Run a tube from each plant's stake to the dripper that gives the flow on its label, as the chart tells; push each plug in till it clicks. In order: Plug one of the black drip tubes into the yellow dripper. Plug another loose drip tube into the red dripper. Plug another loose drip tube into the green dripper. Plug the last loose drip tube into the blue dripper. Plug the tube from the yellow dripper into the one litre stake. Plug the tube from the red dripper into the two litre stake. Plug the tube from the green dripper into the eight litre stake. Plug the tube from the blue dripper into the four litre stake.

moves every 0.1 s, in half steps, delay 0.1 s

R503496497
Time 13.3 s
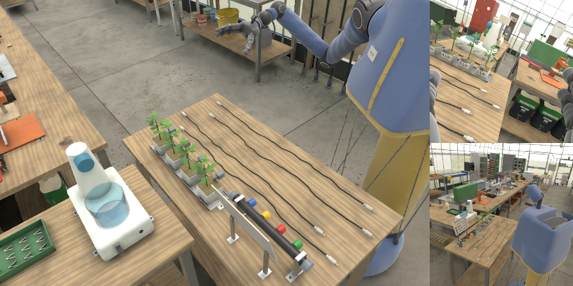C542 R505672621431511428429467563152t500408677i515590678m485590678e647730673

R503492497
R503482497e503486500
R503470500e504470498
R504456498e503458500
R503446497e497454503
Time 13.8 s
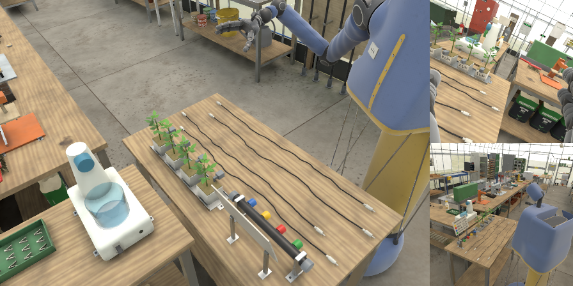C542 R505667622431511428429467563152t500408677i515590678m485590678e647727673

R503442497e496452504
R501450499e500454503
R501454499e503458500
R503456497e504458498
R504452498e503456500
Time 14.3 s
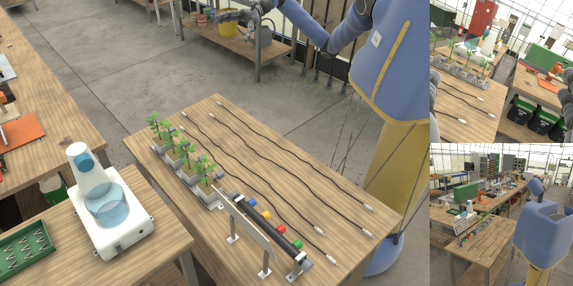C542 R505654621431511428429467563152t500408677i515590678m485590678e647715674

R504454498e503458500
R503454497e500458500
R503456497e501460499
R503456497e503458500
R503458497e504460498
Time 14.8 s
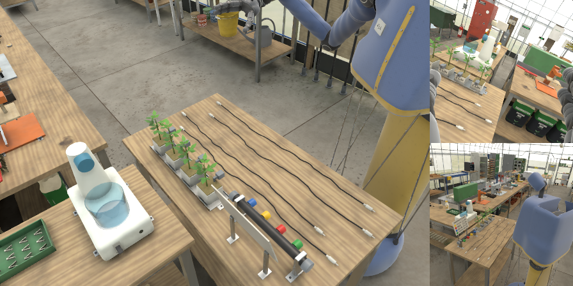C542 R505643621431511428429467563152t500408677i515590678m485590678e646703674

R504466498e507462495
R503478500e507474495
hold
hold
R503496497
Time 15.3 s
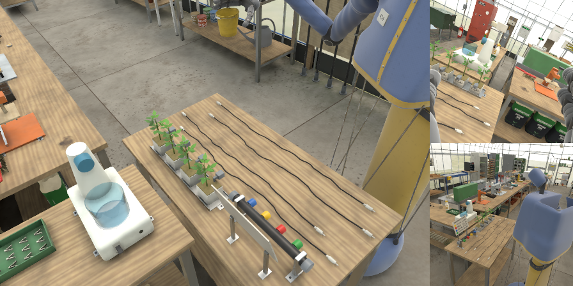C542 R505638621431511428429467563152t500408677i515590678m485590678e647696673

hold
hold
B499500504
B496499514
B492498530
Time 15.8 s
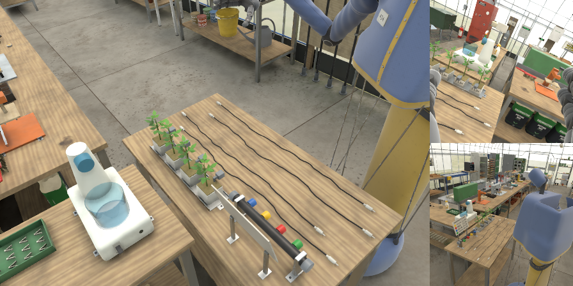C542 R505638620432511428429467562152t500408677i515590678m485590678e647696673

B488498545
B484497557
B482496566
B481496572
B480496573
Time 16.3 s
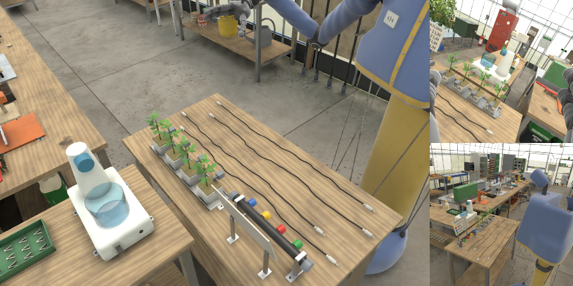C542 R496638588447511416418467547152t500408677i515590678m485590678e627696668

B481496570
B483496564
B486497553
B489498541
B493499525
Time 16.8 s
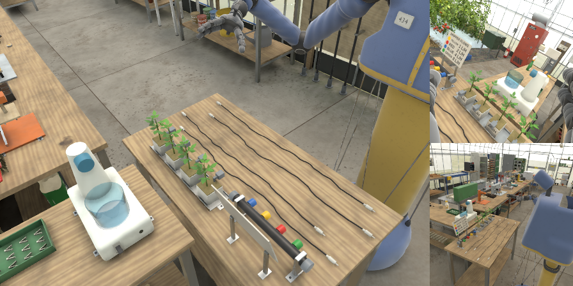C542 R493638547469511406409467526152t500408677i515590678m485590678e599696655

hold
hold
hold
hold
hold
hold
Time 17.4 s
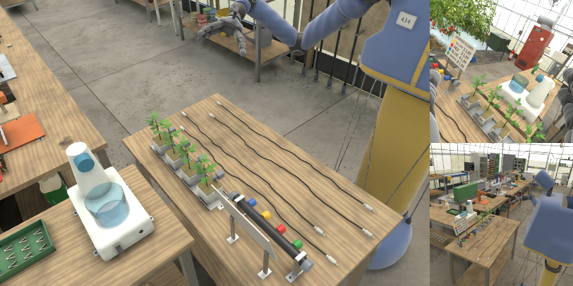C542 R493638544470511405409467525152t500408677i515590678m485590678e597696654

hold
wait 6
R513504479505500507500t500501500i500499500m500499500
R524512457511498515500t500510500i500490500m500490500
R533516439517496523500t500512500i500488500m500488500
R537518431520494526500t500510499i500489499m500489499
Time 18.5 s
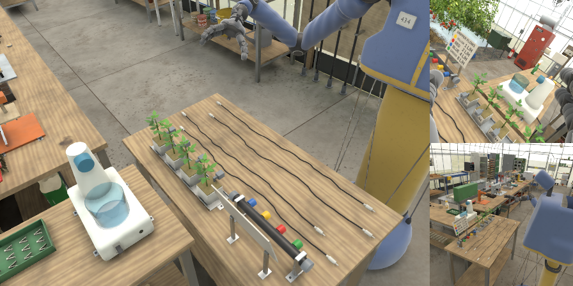C542 R496640537471515406412457521141t500417677i515581679m485581679e596696654

R536522430523494528500t500508499i500490499m500490499
R536522433523494528500t500507500i500489500m500489500
R536518436523492528500t500506500i500488500m500488500
R533518439523492528500t500506500i500488500m500488500
R532518440523490528500t500507500i500488500m500488500
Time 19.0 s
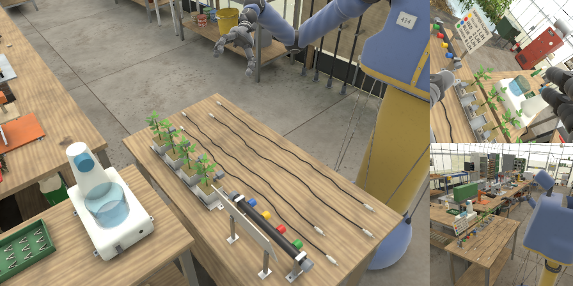C542 R504647519471527408426433504112t500429677i515563678m485563678e589691654

R532516440523490528500t500508500i500488500m500488500
R529516443524488527500t500509500i500488500m500488500
R531516444523488526500t500509500i500488496m500488496
R528516447521486527500t500509500i500488490m500488490
R528514447521486527500t500509500i500487483m500487483e447472488
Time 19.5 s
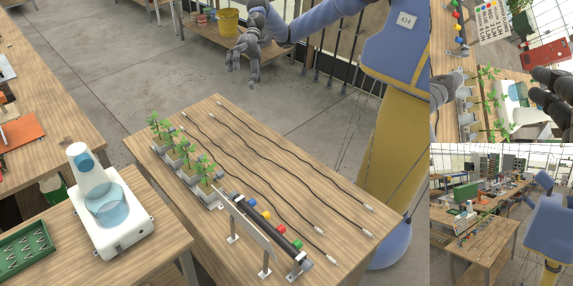C542 R511652504472539412446418481079t500442677i515543673m485543673e576683654

R528512447524486527500t500509500i500488487m500488487e438466485
R528514450523484526500t500511494i500496493m500496493
R527514452523484526500t500512489i500497498m500497498
R528514450523484526500t500512485i500498499m500498499
R525514450521482524500t500512489i500499499m500499499
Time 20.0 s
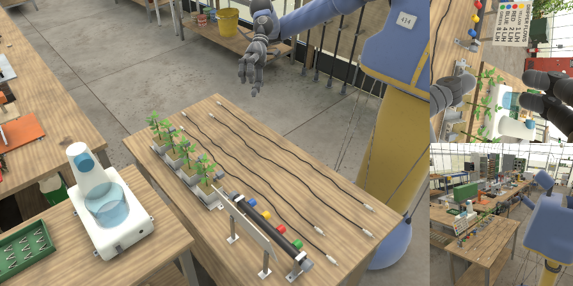C542 R518657490473550418471414457049t500461666i515532660m485532660e558674647

R524514452523480523500t500509499i500494498m500494498
R526514453523480523500t500496504i500499500m500499500
R526512453523480523500t500498498
R526512453521480521500t500501495
R524512452521478521500t500504495
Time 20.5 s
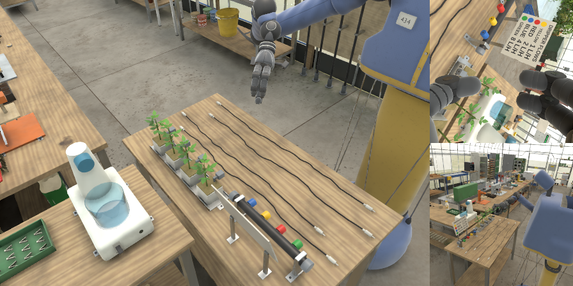C542 R523661478476560423496420440043t500464662i515530660m485530660e544669635

R526512453521478521500t500506497i500494498m500494498e445472435
R524512455521478521500t500501499i500501500m500501500e443452444
R524512455522478520500i500501501m500501501e441448443
R524512455521476519500i500503501m500503501e448452441
R523512453521476519500e451452441
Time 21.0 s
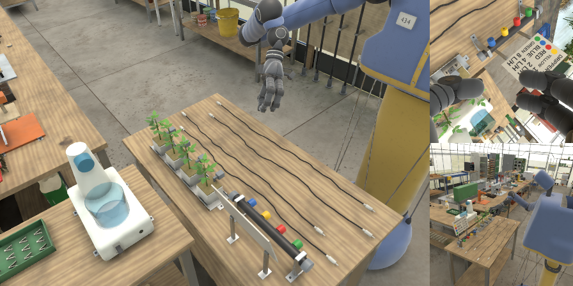C542 R528665466478569431524435428039t500468658i515530660m485530660e528661616

R523512456521476519500e451442446
R524512455519474517500e454432446
R524512455521474516500e454430446
R524512455521472516500e460430440
R523512453521472516500e462432440
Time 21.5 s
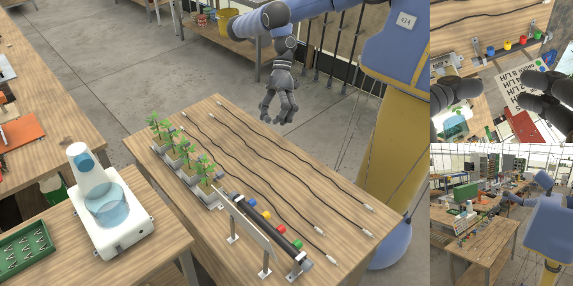C542 R534670452481578441553457427040t500468658i515531660m485531660e512641595

R524512452519472514500e468436437
R524512452519472514500e472438432
R526512453519470514500e477442429
R524512452518470513500e483444429
R524512452519470512500e486450429
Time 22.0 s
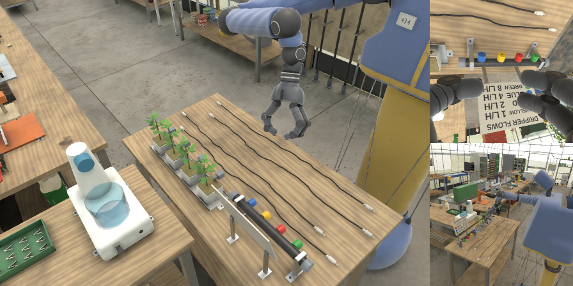C542 R540674440484585451576478439040t500468658i515531660m485531660e505625574

R524512452519470512500e490450424
R525512450519470512500e493450421
R525512450518470510500e496448427
R527512449516468509500e499444429
R527514449516468509500e501444429
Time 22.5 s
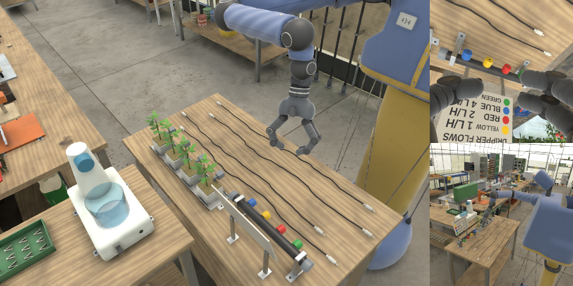C542 R546679427488592462592495460040t500468658i515531660m485531660e503610552

R525516448516466509500e507434423
R524514446516468509500
R525516448516468506500
R527518449516466506500
R525520448516466506500
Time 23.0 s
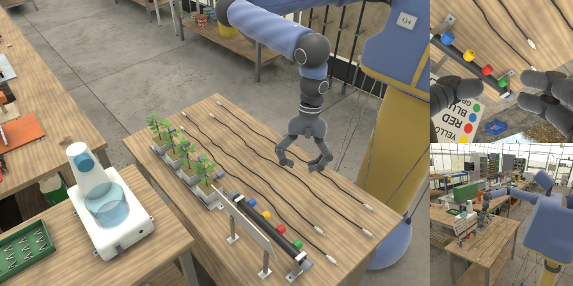C542 R551684415491596472599505487040t500468658i515531660m485531660e505600535

R525522445514466505500
R526526443514466505500
R525528445514466505500
R528532445514466502500
R528534445514466502500
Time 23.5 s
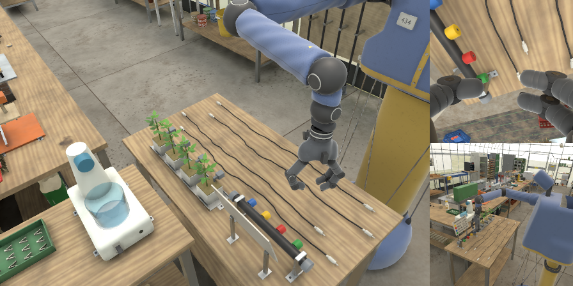C542 R558692399495599485597508523040t500468658i515531660m485531660e514601508

R528538442513466501500
R526544440513466501500
R528552442513466501500
R528558442511466499500
R525566448508472499500
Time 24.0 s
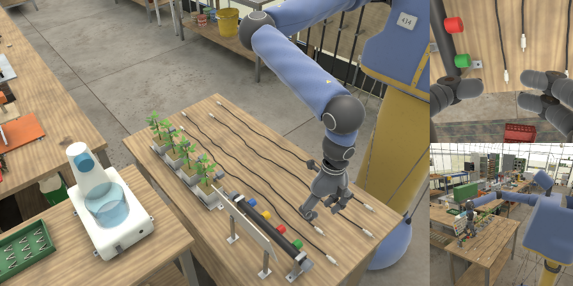C542 R565705384499600497585502553040t500468658i515531660m485531660e526605487

R521572455506480500500
R518564468503490500500e547422435
R511550478e549358436
R502524489e533396460
R503510500
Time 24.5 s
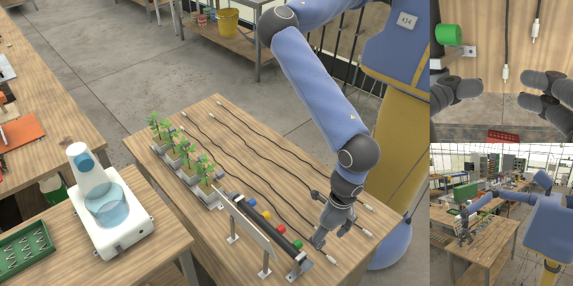C542 R569721375500600501579500561040t500468658i515531660m485531660e538590471

hold
hold
hold
hold
R506496500
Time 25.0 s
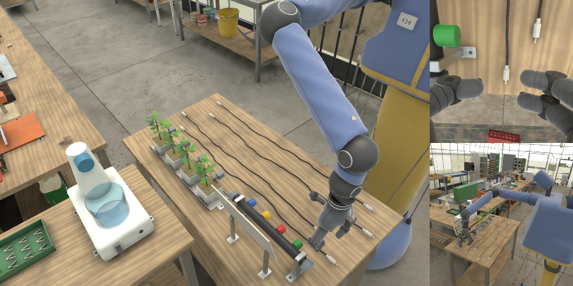C542 R569721376500600500580500561040t500468658i515531660m485531660e537591472

R508494499
hold
hold
hold
R506516500t500507500i500495500m500495500
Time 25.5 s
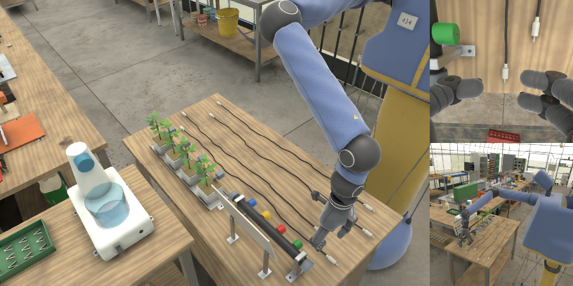C542 R569720376500600500580500561040t500468658i515531660m485531660e538590472

R510536498
R513552498501498501500i500495500m500495500
R513554498i500495500m500495500
R515562498499498501500t500501500i500495500m500495500
R514564499499498501500t500502500
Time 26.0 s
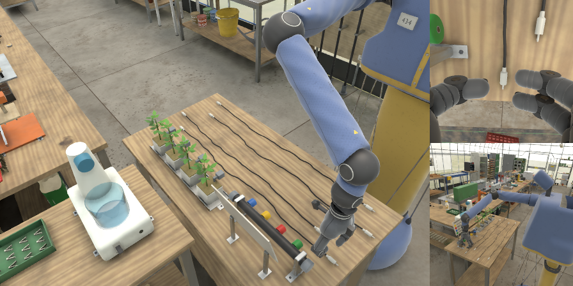C542 R572734375500600501579500561026t500475658i515523660m485523660e540600469

R511560499499498501500t500499500i500500501m500500501
R508552499t500504498i500496498m500496498
R508544499t500502500i500499500m500499500
R506536500t500504498i500496498m500496498
R504526501t500500501i500501501m500501501
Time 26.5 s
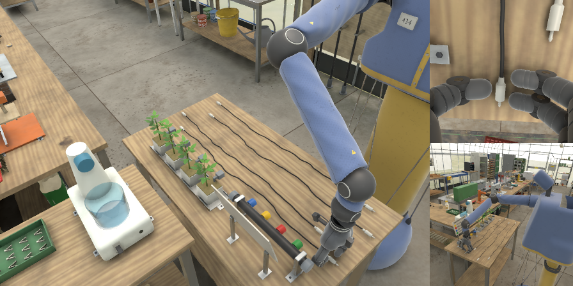C542 R574747375499600500578500562019t500478658i515520659m485520659e543609467

R503518500
R503508500
hold
hold
R501504501t500504501i500497501m500497501
R501502501
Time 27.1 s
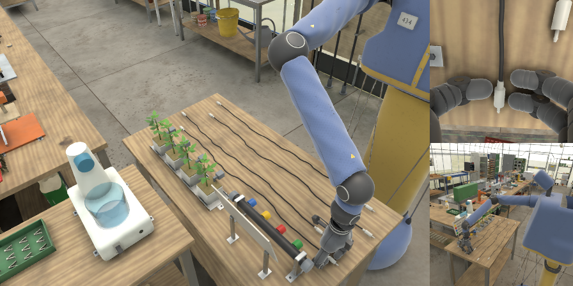C542 R574749375499600500578500562019t500478658i515519659m485519659e543611467

R501494501t500504501i500496501m500496501e503492497
R501486501t500503501i500496501m500496501
R503478500t500503500i500495500m500496500
R503470500t500504500i500495500m500495500
R503464500t500504500i500495500m500495500
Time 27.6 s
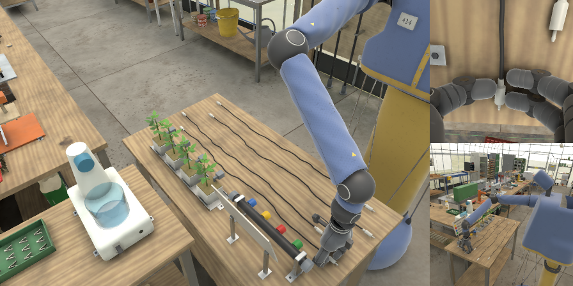C542 R574747375499600500578501562008t500484659i515514660m485514660e543608467

R503462500t500504500i500495500m500495500
R503474500t500504500i500495500m500495500
Rt500504500i500497500
Rt500502498i500498499m500498499
Rt500506496i500494497m500495497
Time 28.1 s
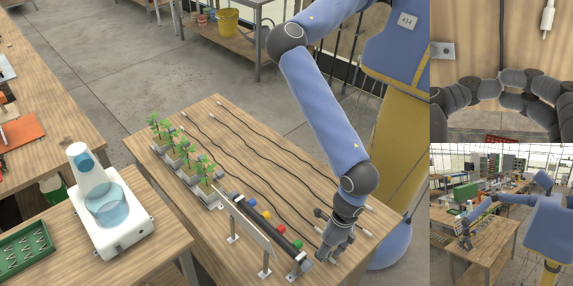C542 R574741375499600500578501562000t500490659i515507660m485507660e542604467

Rt500510493i500491495m500491495
Rt500510494i500491495
Rt500506496i500495497m500495497
Rt500496500i500505500m500505500
Rt500485503i500516501m500516501
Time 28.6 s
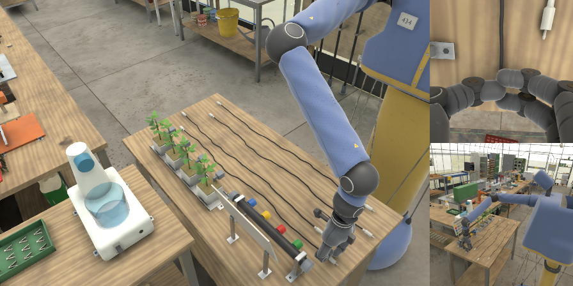C542 R574741375499600500578501562000t500493656i515505658m485505658e542604467

Rt500482504i500519502m500518502
Rt500488502i500513502
Rt500495500i500506501
hold
hold
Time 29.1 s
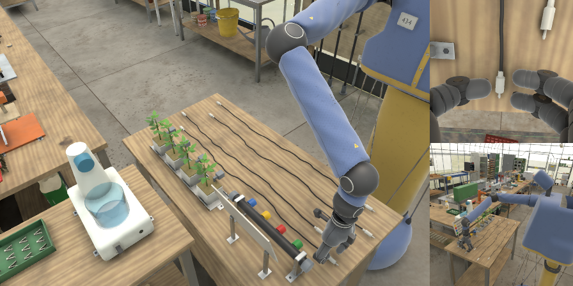C542 R574741375499600500578501562024t500476659i515522660m485523660e542604467

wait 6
R500498500
hold
hold
hold
R504508501t500502500i500499500m500498500
R506518500500498500500
R504528498t500501500
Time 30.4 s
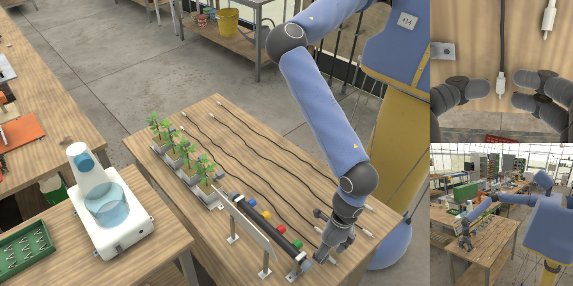C542 R573741375499600500578501562023t500477659i515522660m485522660e542605467

R501530499500500500500
R503528500
R501522501
R501510501
R501502501
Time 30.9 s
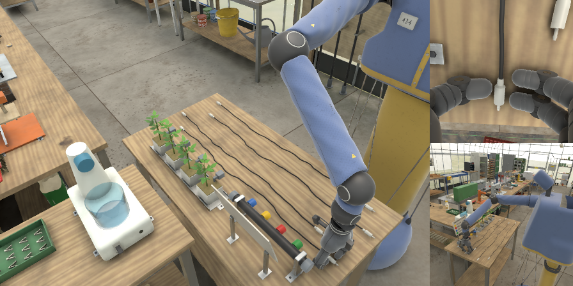C542 R574749374500600500578500563021t500478658i515521660m485521660e544610466

Rt500504500i500495500m500495500
hold
hold
Rt500503501i500496501m500496501
Ri500496501m500496501
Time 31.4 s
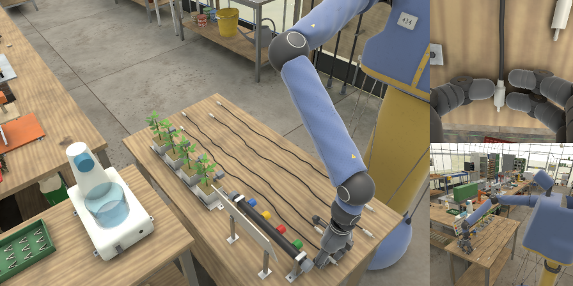C542 R574749374500600500578500563012t500481658i515517659m485516659e544610466

Rt500503500i500496500m500496500
Rt500499500i500495500m500500501
Rt500498500i500495500m500501500
Ri500495500
Ri500495500
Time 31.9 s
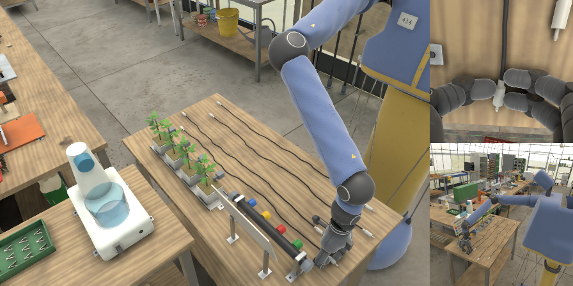C542 R574749375500600500578500563008t500482658i515510660m485513660e544610466

Ri500495500
hold
Rt500503499i500499499m500499499
Rt500508497i500496498m500495498
Rt500512494i500493495m500491496
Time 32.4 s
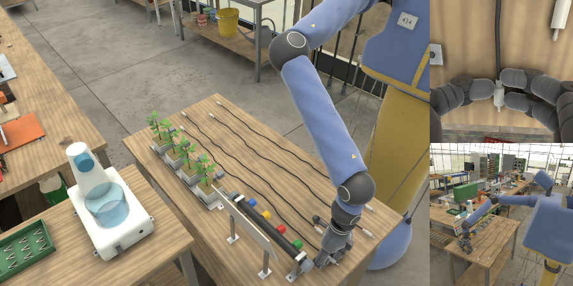C542 R574749375500600500578500563007t500482658i515508660m485514659e544610466

Rt500512494i500491495m500491496
Rm500491496
hold
R501496501
R501490501
